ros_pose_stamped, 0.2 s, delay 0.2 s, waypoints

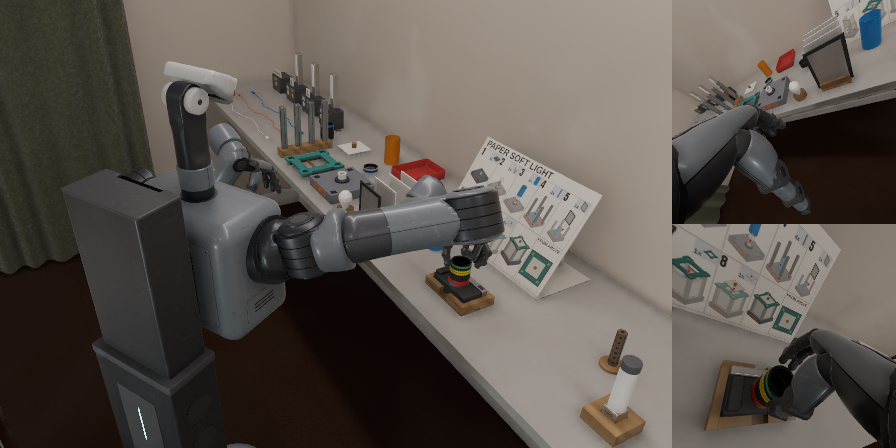R 559 -346 103, 0 -1 -100, 54 -84 0, 56, tips 15 9 124, 27 82 125, 6 82 124, -14 43 56. L 457 207 170, 0 0 -100, -100 0 0, 96, tips 17 13 122, 29 -106 123, 6 -107 125, -18 -107 121. Base. Camera -592 -726 902, 72 47 -51, 55 -84 0
right_pose: {position: {x: 0.5588, y: -0.3463, z: 0.1030}, orientation: {x: 0.960, y: 0.281, z: -0.002, w: 0.002}}
right_gripper: {position: 0.0560}
right_thumb: {thumb_x: 0.0150, thumb_y: 0.0093, thumb_z: 0.1237}
right_index: {index_x: 0.0267, index_y: 0.0818, index_z: 0.1247}
right_middle: {middle_x: 0.0056, middle_y: 0.0818, middle_z: 0.1242}
right_ring: {ring_x: -0.0136, ring_y: 0.0430, ring_z: 0.0563}
left_pose: {position: {x: 0.4573, y: 0.2071, z: 0.1697}, orientation: {x: 0.707, y: -0.707, z: 0.000, w: 0.001}}
left_gripper: {position: 0.0960}
left_thumb: {thumb_x: 0.0169, thumb_y: 0.0127, thumb_z: 0.1220}
left_index: {index_x: 0.0291, index_y: -0.1060, index_z: 0.1235}
left_middle: {middle_x: 0.0056, middle_y: -0.1069, middle_z: 0.1246}
left_ring: {ring_x: -0.0180, ring_y: -0.1070, ring_z: 0.1210}
base: {forward: 0.0000, left: 0.0000, turn_left: 0.000}

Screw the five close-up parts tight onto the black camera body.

right_pose: {position: {x: 0.5594, y: -0.3493, z: 0.1026}, orientation: {x: 0.753, y: 0.658, z: -0.002, w: 0.003}}
right_gripper: {position: 0.0555}
right_thumb: {thumb_x: 0.0148, thumb_y: 0.0102, thumb_z: 0.1236}
right_index: {index_x: 0.0265, index_y: 0.0818, index_z: 0.1246}
right_middle: {middle_x: 0.0056, middle_y: 0.0813, middle_z: 0.1242}
right_ring: {ring_x: -0.0135, ring_y: 0.0431, ring_z: 0.0562}
left_pose: {position: {x: 0.4571, y: 0.2068, z: 0.1698}, orientation: {x: 0.707, y: -0.707, z: 0.000, w: 0.000}}
base: {forward: -0.0001, left: 0.0000, turn_left: -0.001}
